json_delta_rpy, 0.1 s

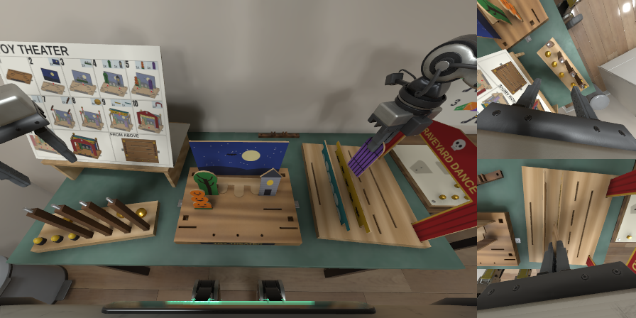R 420 -351 195, -1 0 -100, 22 -98 0, 3. L 289 330 286, 0 0 -100, -71 70 0, 60. Base. Head 0 52. Camera 115 0 530, 61 0 -79, 0 -100 0

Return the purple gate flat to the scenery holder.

{"right": {"position": {"x": 6.3, "y": -15.2, "z": -11.8}, "rotation": {"roll": -0.3, "pitch": 0.2, "yaw": -4.3}, "grip": 0.00}}
